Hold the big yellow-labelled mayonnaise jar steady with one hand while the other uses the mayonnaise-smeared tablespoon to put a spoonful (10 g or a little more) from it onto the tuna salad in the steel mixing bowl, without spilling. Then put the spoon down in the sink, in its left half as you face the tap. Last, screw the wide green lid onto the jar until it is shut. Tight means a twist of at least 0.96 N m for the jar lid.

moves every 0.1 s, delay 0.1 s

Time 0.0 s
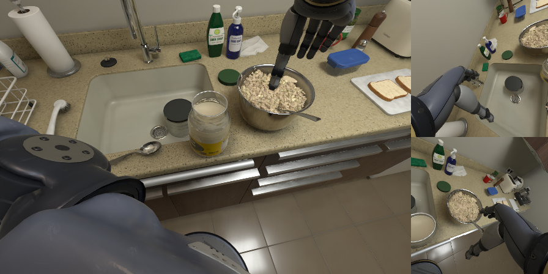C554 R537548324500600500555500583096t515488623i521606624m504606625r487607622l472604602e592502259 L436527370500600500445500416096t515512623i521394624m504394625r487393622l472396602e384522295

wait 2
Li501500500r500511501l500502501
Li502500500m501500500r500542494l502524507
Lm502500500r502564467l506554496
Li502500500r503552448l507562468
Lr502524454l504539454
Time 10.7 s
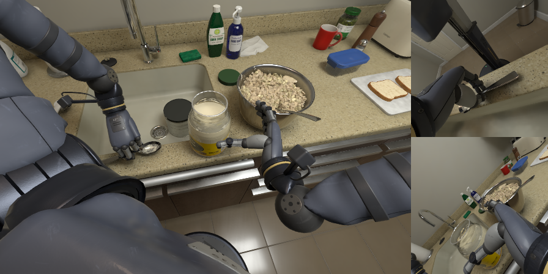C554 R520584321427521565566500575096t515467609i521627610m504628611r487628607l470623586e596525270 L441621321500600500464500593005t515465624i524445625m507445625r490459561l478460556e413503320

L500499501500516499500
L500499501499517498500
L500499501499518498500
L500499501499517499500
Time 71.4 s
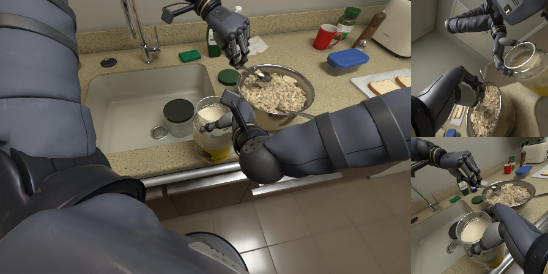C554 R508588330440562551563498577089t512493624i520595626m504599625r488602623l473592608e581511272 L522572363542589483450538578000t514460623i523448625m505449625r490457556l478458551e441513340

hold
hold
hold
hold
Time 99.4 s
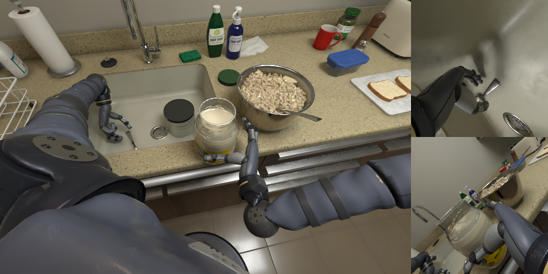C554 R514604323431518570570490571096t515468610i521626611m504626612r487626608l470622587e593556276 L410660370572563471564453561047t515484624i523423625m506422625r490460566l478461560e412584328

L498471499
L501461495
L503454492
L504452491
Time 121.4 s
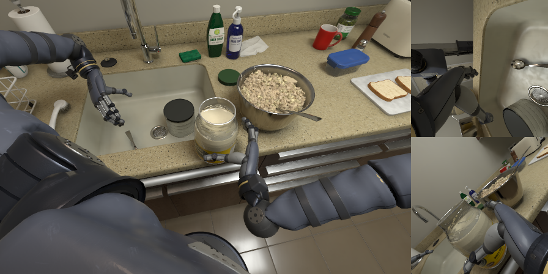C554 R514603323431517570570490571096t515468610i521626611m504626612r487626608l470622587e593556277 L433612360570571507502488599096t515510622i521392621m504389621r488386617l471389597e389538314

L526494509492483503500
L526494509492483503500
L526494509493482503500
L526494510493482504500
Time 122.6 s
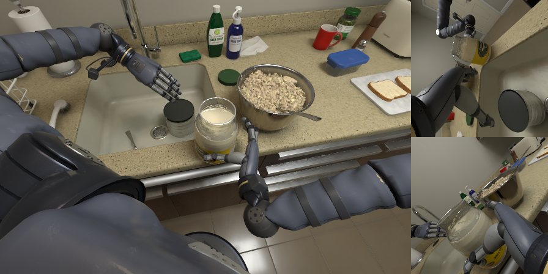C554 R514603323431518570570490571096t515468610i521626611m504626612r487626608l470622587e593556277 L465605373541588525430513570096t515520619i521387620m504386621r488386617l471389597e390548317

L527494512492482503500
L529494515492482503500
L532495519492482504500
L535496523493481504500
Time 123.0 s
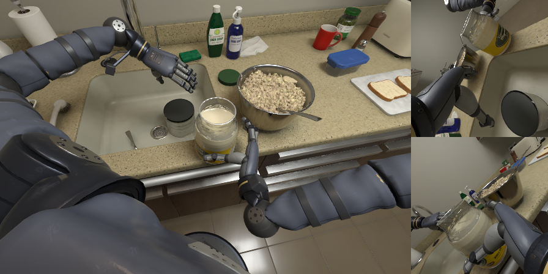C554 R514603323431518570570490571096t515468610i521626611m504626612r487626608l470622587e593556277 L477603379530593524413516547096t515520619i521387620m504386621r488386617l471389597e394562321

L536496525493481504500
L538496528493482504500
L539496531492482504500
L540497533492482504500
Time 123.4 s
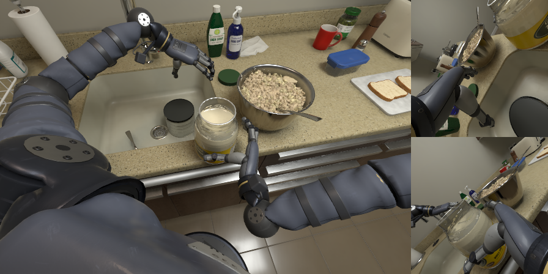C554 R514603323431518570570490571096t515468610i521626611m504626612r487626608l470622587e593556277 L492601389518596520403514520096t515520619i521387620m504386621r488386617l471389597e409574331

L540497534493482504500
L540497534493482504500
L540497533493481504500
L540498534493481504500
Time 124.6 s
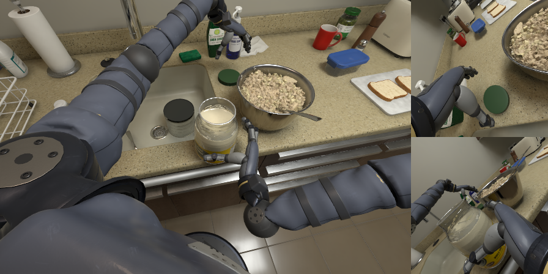C554 R514603323431518570570490571096t515468610i521626611m504626612r487626608l470622587e593556277 L527598419500600500407500463096t515520619i521387620m504386621r488386617l471389597e461565349

L500501500
R500499500e501500500 L500503500e502504500
Re501501500 L500507500e502508500
R500499500e502502499 L500512500e501511500
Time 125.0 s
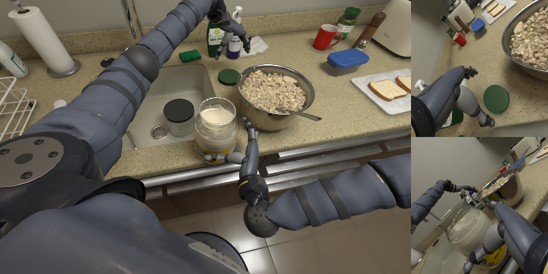C554 R514603323431518570570490571096t515468610i521626611m504626612r487626608l470622587e593556277 L527599419500600500407500463096t515520619i521387620m504386621r488386617l471389597e460566349

Re503503499 L500514500e500514500
Re503504498 L500516499e499517501
Re504505498 L500518499e499520500
Re504505497 L500519500e500520500
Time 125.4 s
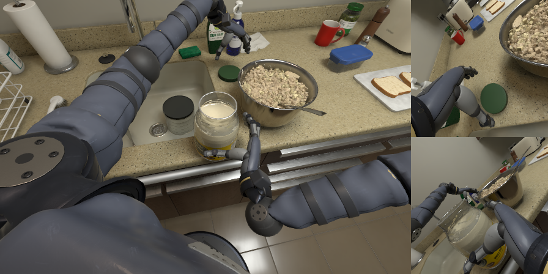C554 R514597323431518570570490571096t515468610i521626611m504626612r487626608l470622587e594551276 L527599419500600500407500463096t515520619i521387620m504386621r488386617l471389597e460566349

Re503505497 L500519500e501519500
Re503504497 L500518500e501518500
R500500499e503504497 L500517500e500517500
Re502504497 L500515499e500515500
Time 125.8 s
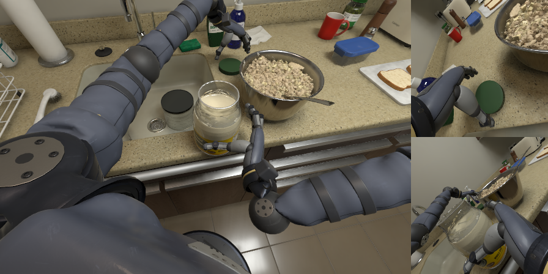C554 R514589323431518570570490571096t515468610i521626611m504626612r487626608l470622587e595545275 L527599419500600500407500463096t515520619i521387620m504386621r488386617l471389597e461566349

R500500500e502503498 L500511500e500511500
Re501502499 L500507500e500507500
hold
hold
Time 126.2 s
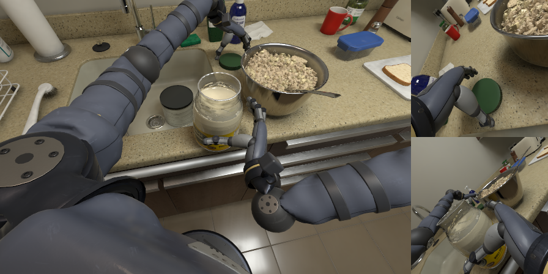C554 R514584323431518570570490571096t515468610i521626611m504626612r487626608l470622587e596541274 L527599419500600500407500463096t515520619i521387620m504386621r488386617l471389597e461566349

hold
hold
hold
hold
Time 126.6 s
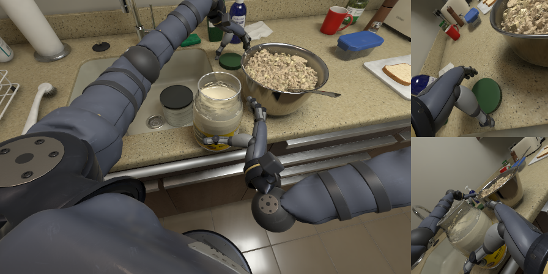C554 R514584323431518570570490571096t515468610i521626611m504626612r487626608l470622587e596541274 L527599419500600500407500463096t515520619i521387620m504386621r488386617l471389597e461566349

hold
hold
hold
hold
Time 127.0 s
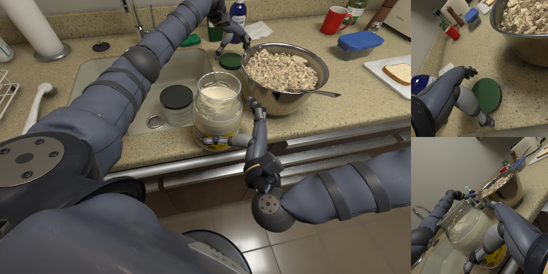C554 R514584323431518570570490571096t515468610i521626611m504626612r487626608l470622587e596542274 L527599419500600500407500463096t515520619i521387620m504386621r488386617l471389597e461566349

hold
hold
hold
hold
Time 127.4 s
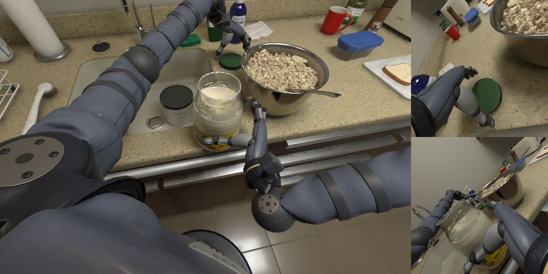C554 R514584323431518570570490571096t515468610i521626611m504626612r487626608l470622587e596541274 L527599419500600500407500463096t515520619i521387620m504386621r488386617l471389597e461566349

hold
hold
hold
hold
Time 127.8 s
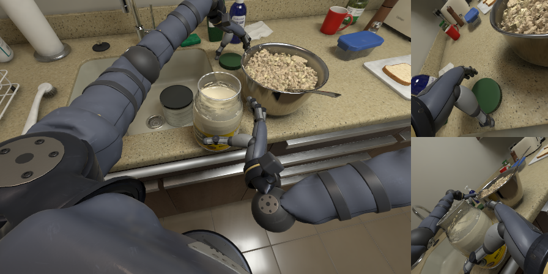C554 R514584323431518570570490571096t515468610i521626611m504626612r487626608l470622587e596542274 L527599419500600500407500463096t515520619i521387620m504386621r488386617l471389597e461566349

hold
hold
hold
hold
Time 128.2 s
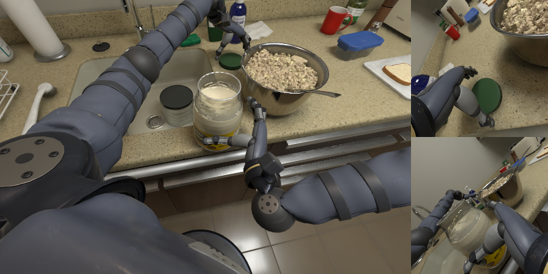C554 R514584323431518570570490571096t515468610i521626611m504626612r487626608l470622587e596542274 L527599419500600500407500463096t515520619i521387620m504386621r488386617l471389597e461566349

hold
hold
hold
hold
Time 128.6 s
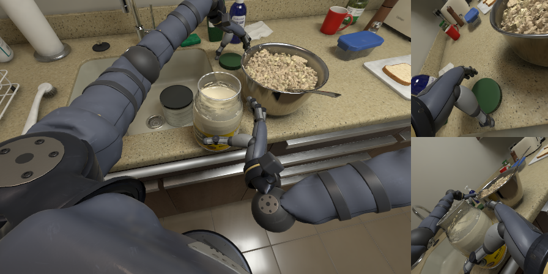C554 R514584323431518570570490571096t515468610i521626611m504626612r487626608l470622587e596542274 L527599419500600500407500463096t515520619i521387620m504386621r488386617l471389597e461566349

hold
hold
hold
hold
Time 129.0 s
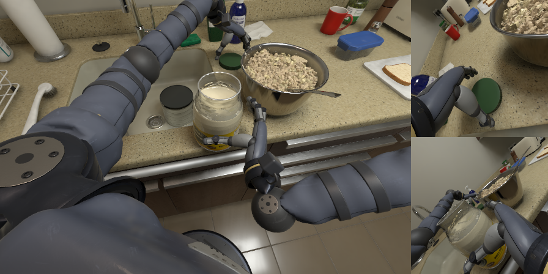C554 R514584323431518570570490571096t515468610i521626611m504626612r487626608l470622587e596542274 L527599419500600500407500463096t515520619i521387620m504386621r488386617l471389597e461566349

hold
hold
hold
hold
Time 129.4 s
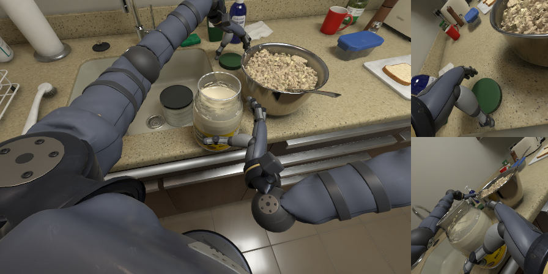C554 R514584323431518570570490571096t515468610i521626611m504626612r487626608l470622587e596542274 L527599419500600500407500463096t515520619i521387620m504386621r488386617l471389597e461566349

hold
hold
hold
hold
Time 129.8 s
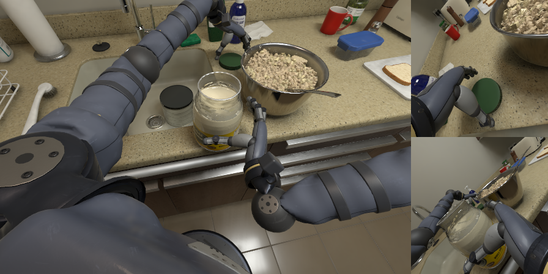C554 R514584323431518570570490571096t515468610i521626611m504626612r487626608l470622587e596542274 L527599419500600500407500463096t515520619i521387620m504386621r488386617l471389597e461566349

hold
hold
hold
hold
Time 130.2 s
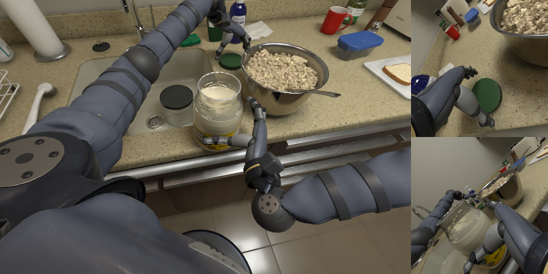C554 R514584323431518570570490571096t515468610i521626611m504626612r487626608l470622587e596542274 L527599419500600500407500463096t515520619i521387620m504386621r488386617l471389597e461566349

hold
hold
hold
L501502499
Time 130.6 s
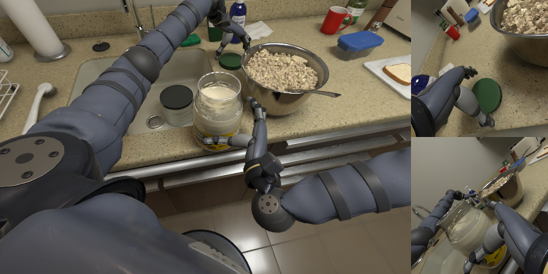C554 R514584323431518570570490571096t515468610i521626611m504626612r487626608l470622587e596542274 L527599419500600500407500463096t515520619i521387620m504386621r488386617l471389597e461566349

L501505499
L500508500
L500509500
L500509500
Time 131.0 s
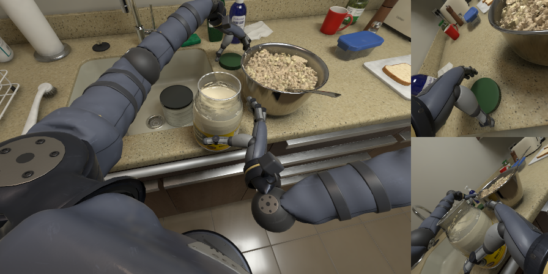C554 R514584323431518570570490571096t515468610i521626611m504626612r487626608l470622587e596542274 L527601419500600500407500463096t515520619i521387620m504386621r488386617l471389597e461567348

L501509500t500495503i500504503m500504503r500503502l501509506
L501508500t500488505i500512505m500512504r500511504l501514509
L500506500t500487505i500513505m500513504
Lt500487503i500513503m500512502r500510503
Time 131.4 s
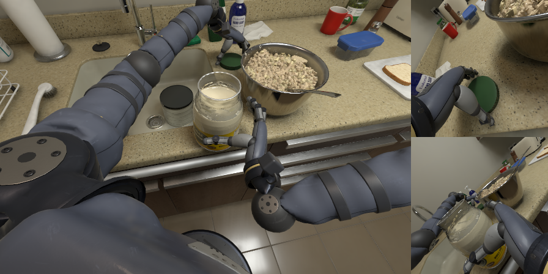C554 R514584323431518570570490571096t515468610i521626611m504626612r487626608l470622587e596542274 L528605419500600500407500463096t515516621i521391623m504390623r488390619l472396602e461569348

Lt500498501i500504501r500508501
Lt500498500i500505501m500502500r500507500
Lt500481503i500512502m500505500
Lt501462503i499520503m500508501
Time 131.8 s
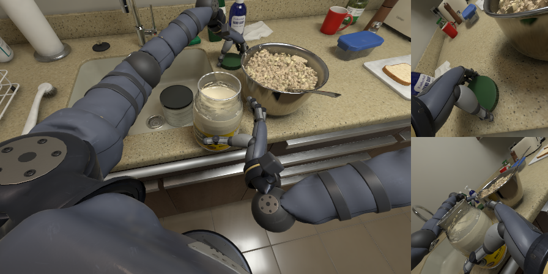C554 R514584323431518570570490571096t515468610i521626611m504626612r487626608l470622587e596542274 L527606419500600500407500463096t515512623i521399625m504399625r488402621l472403606e461569348

Lt501458502i499521503m500510501r500507501
Lt501459502i499524502m500515500l500502501
Lt501459502i499527501m500517500l500505502
Lt501457501i499528500m500517499
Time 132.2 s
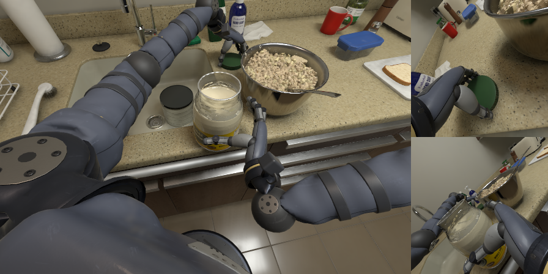C554 R514584323431518570570490571096t515468610i521626611m504626612r487626608l470622587e596542274 L527605419500600500407500463093t515507624i521399625m504399625r487403621l472403606e461569348

Lt501455501m501515499
hold
Lt500457502i499524501m501514500
Lt500459502i499523501m500513500r501505500
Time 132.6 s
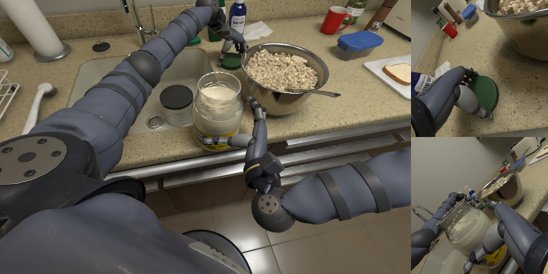C554 R514584323431517570570490571096t515468610i521626611m504626612r487626608l470622587e596542274 L527605419500600500407500463093t515509624i521402625m504401625r487404622l472408608e461569348

Lt500461502i499522501
Lt500462503i499521501m501512500
L500499499t500463503m501512500
L500490498t500459502i499523501m501513500r501506501
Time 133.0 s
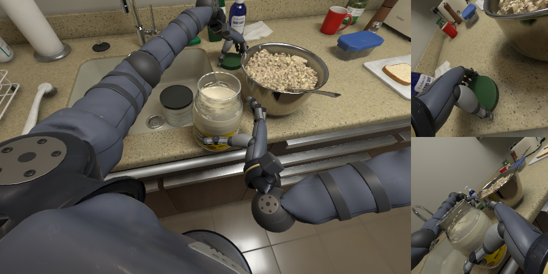C554 R514584323431518570570490571096t515468610i521626611m504626612r487626608l470622587e596542274 L527605419500600500407500463093t515509624i521401625m504400625r487404621l472408608e461569348

L499478496t500455502i499525501m500514500
L497465490500502500500t500454501
L494458482500504500500m501514500
R499500501501500500500 L488456474500506500500t500459502i498523501
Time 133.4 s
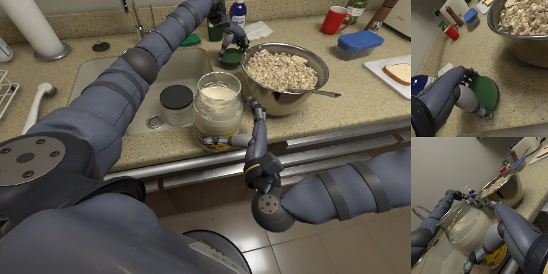C554 R514584323431518570570490571096t515468610i521626611m504626612r487626608l470622587e596541274 L527597417500600500407500464091t515508624i522402625m504401625r487404622l472408608e458566349

R497501503501500501500 L484458466499508500500t500461502i498522501m501513500
R495502505501500501500 L483459463499510500500t499462502r501505500
R494502506502500501500 L483460461499510500500t499463502i498521501
R495502506502500502500 L485462459499510500500
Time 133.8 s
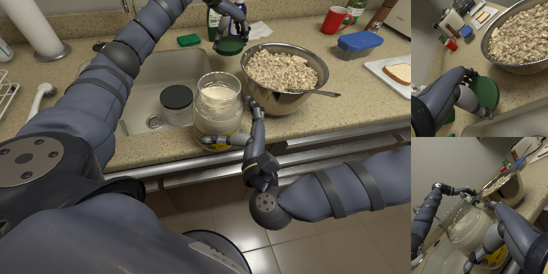C554 R512584324431516570570490571096t515468610i521626611m504626612r487626608l470622587e595543275 L521579404500600500403500475092t515508624i521402625m504401625r487404622l472408608e448563349

R495501506502500502500 L486465457499511500500t500464502i498520501m501512500
R495501506502500502500 L488468453500512500500
R494502506 L491472450500512500500t500465503
R495501505501500501500 L494477448499512500500
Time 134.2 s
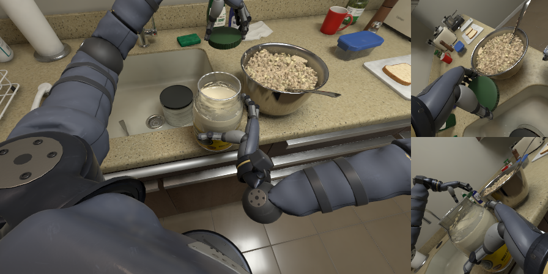C554 R510585327430512571570489571096t515468610i521626611m504626612r487626608l470622587e593545277 L515564385500600501400500490092t515508624i521402625m504401625r487404621l472408608e438561348

R497500503t500499500i500493505m500496504r500496504l501495505 L496480446499512500500t499466503
R499500502501500500500i500486510m500489509r500489509l502489510 L497482445499512500500i498519501
R499501502i500486509m500488509r500488509l501489510 L497483446499512500500e493493499
Ri500491506m500487508r500487508l501490508 L497488448499511500500e490491498
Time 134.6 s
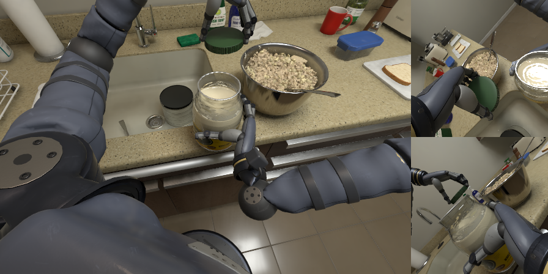C554 R509585328430510570570489571096t515466610i521620616m504622616r487622612l471617592e592546277 L513555363500600501400500507092t514509624i521403625m504401625r487405621l472408608e434559347

Rt499507504i499494502m500499499r500494503l500496503 L496494452498510500500
Rm500503497r500498501 L494500459498507500500
Rr500499500 L494505466499505500500
Rt498500500i500495502m500501499r500498501 L494507469499504499500e479491493
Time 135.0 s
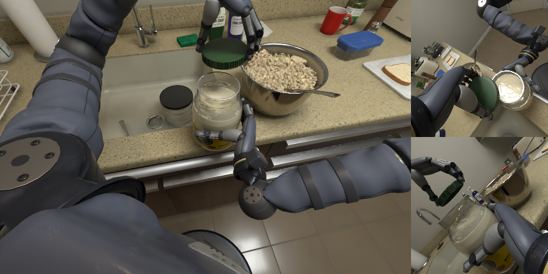C554 R509585329430510571570489571096t516472614i521617618m504615620r487612619l472608599e592547277 L511552342499600501402499521092t514509624i521403625m504401625r487405621l472408608e430557346

L494508471499503499500e472482490
Re500501500 L494507477499502500500e475481490
Rt498499499r500496501 L496505484e484487493
Rt499499499 L498502492t501466503r502505501e492494496
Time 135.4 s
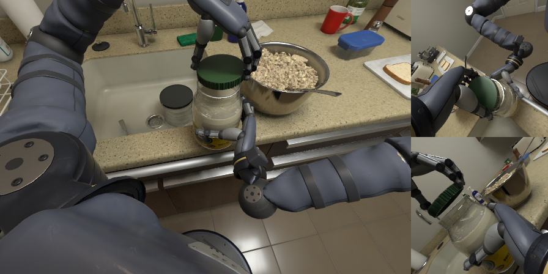C554 R509584329430511571570489571096t515472614i522617617m504617619r487612619l472609599e592546277 L509555330500600500403500526092t514509624i521403625m504401625r487405621l472408608e421551342

Ri499493504m500498501 Le497497498
Rt501502501i499492503l500499501 L500500499
Ri499493503m500498501r500498501
hold
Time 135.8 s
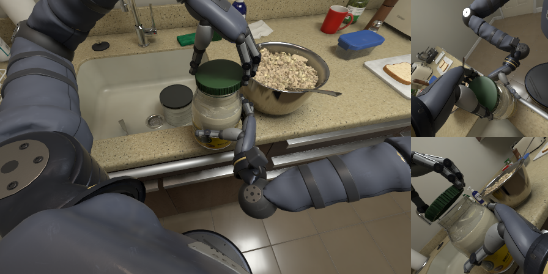C554 R509584329430510571570489570096t515470612i521616618m504615619r487611619l472609599e592546277 L508555328500600500403500526092t515509624i521403625m504401625r488405622l472408608e419549341

Rt500502501i499494503r500497501
Rt500503501i499492504m500498501r500496501l500498501 Lt500467503m500511500r502504500
Rt500503502i499490504m500497501r500495502
Rt500504502i499489504l500498501
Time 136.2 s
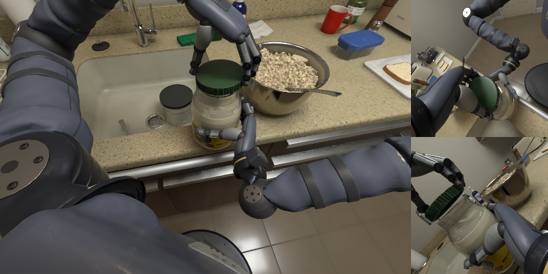C554 R509584329430510571570489570096t515474615i521615619m504614620r488610619l472607600e592546277 L508556328500600500403500526092t515509624i521403625m504401625r488405622l472408608e419549341

Rt500504502i499489504m500497502l500499501
Rt500505502i499489504m500496502r500495502l500499501
Rt499505502i500488505m500496502r500494502
R498500499t499505502i500487505m500495501l500498501
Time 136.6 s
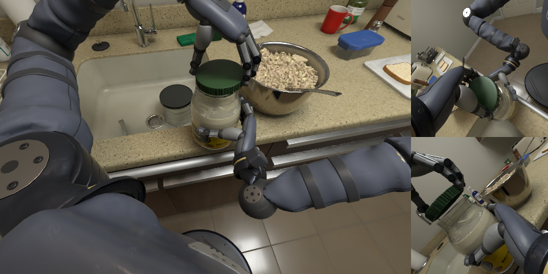C554 R509584329430510571570489570096t516478617i521613620m504612621r488609620l472606601e592546277 L508555328500600500403500526092t515509624i521403625m504401625r488405622l472408608e419549341

Rt499506502m500495501r500493502
Rt499507503i499486505
hold
Rt499509503i499486505m500495502r500493502
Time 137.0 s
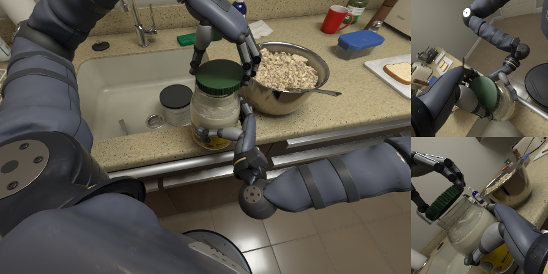C554 R509584329430510571570488570096t515478618i521612621m504611622r488607621l472604602e592546277 L508555328500600500403500526092t515509624i521403625m504401625r488405622l472408608e419549341

hold
Rt499511503i499485504r500492502
hold
Rt499512504i499484505m500494501r500491502
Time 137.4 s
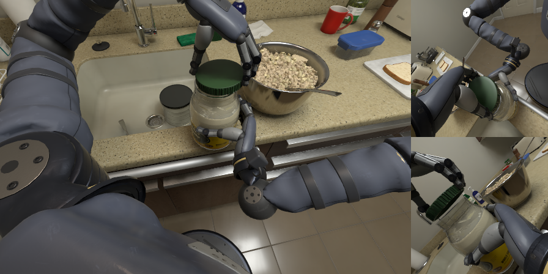C554 R509584329430510571570488571096t515478618i521611621m504610623r488607621l472604602e592546277 L508555328500600500403500526092t515509624i521403625m504401625r488405622l472408608e419549341

hold
Rt499514504i499483505
hold
Rt499516504i499482505m500493501r500491502
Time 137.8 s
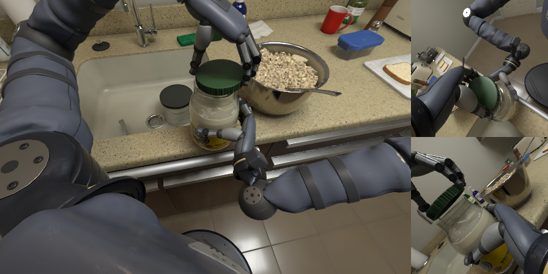C554 R509584328430510571570488571096t515478618i521611621m504609623r487606622l472604602e592546278 L508555328500600500403500526092t515509624i521403625m504401625r488405622l472408608e419549342

hold
Rt499517504i499481505m500492501r500490502
Rt499518504 Li497519501m502511500
Rt498520505i499480505
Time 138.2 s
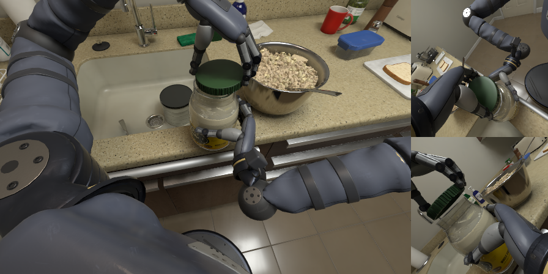C554 R508584328430510570569488571096t516479619i521611621m504609623r487606622l472604602e592546278 L508555328500600500403500526092t515509624i521403625m504401625r488405622l472408608e419549342

hold
Rt498522505i499479505m501491502
hold
Rt498524505i499478505
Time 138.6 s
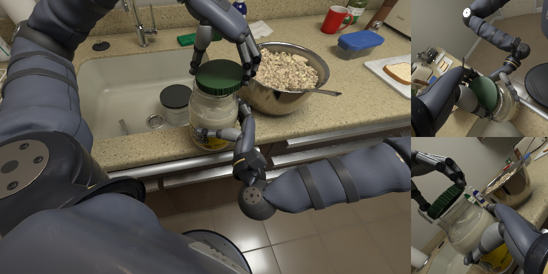C554 R508584328430510570569488571096t516478619i521610622m504609623r487605622l472604602e592546278 L508555328500600500403500526092t515509624i521403625m504401625r488405622l472408608e419549342

hold
hold
Rt498522505i500480505m500491501r500490503
hold
